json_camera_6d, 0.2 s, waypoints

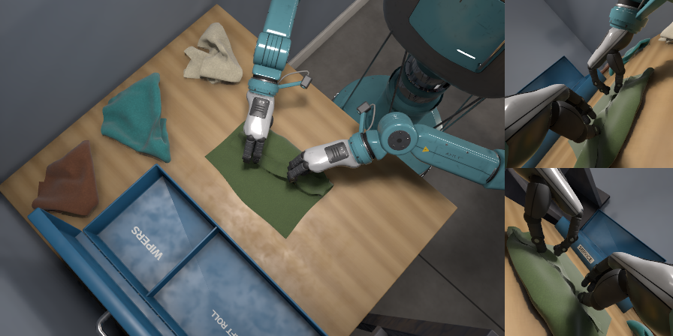R 6 -33 943, -12 66 75, -24 71 -66, 12, tips 15 34 125, 21 61 125, 4 61 125. L 102 9 922, -41 38 83, 86 -14 49, 12, tips 15 -33 125, 21 -60 125, 4 -60 125. Base. Camera 1773, 1 -29 -96
{"right": {"position": [0.006, -0.033, 0.943], "rotation": [0.962, 0.261, -0.076, -0.245, 0.709, -0.662], "gripper": 0.012, "thumb": [0.015, 0.034, 0.125], "index": [0.021, 0.061, 0.125], "middle": [0.004, 0.061, 0.125]}, "left": {"position": [0.102, 0.009, 0.922], "rotation": [-0.305, -0.913, 0.273, 0.860, -0.140, 0.491], "gripper": 0.012, "thumb": [0.015, -0.033, 0.125], "index": [0.021, -0.060, 0.125], "middle": [0.004, -0.060, 0.125]}, "base": [0.000, 0.000, 0.000]}

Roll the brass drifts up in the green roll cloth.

{"right": {"position": [0.005, -0.033, 0.943], "rotation": [0.962, 0.262, -0.076, -0.245, 0.709, -0.661], "gripper": 0.016, "thumb": [0.016, 0.029, 0.125], "index": [0.021, 0.061, 0.126], "middle": [0.004, 0.061, 0.125]}, "left": {"position": [0.101, 0.011, 0.924], "rotation": [-0.305, -0.913, 0.273, 0.860, -0.140, 0.491], "gripper": 0.012, "thumb": [0.015, -0.033, 0.124], "index": [0.021, -0.060, 0.125], "middle": [0.004, -0.060, 0.125]}, "base": [0.000, 0.000, 0.000]}
